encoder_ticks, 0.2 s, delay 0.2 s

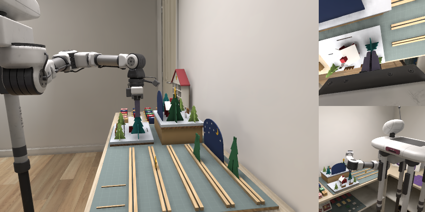R joints -87 101 87 124 79 87 -36, 603 165 135, 0 0 -100, -1 -100 0, 3. Torso joints 642. Base. Camera 571 -772 334, 13 98 -17, 99 -14 -1
1057,3195,3034,3455,2950,3034,1638,3,642,0,0,2048

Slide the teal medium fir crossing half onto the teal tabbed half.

1058,3186,3050,3457,2966,3025,1637,0,642,0,0,2048
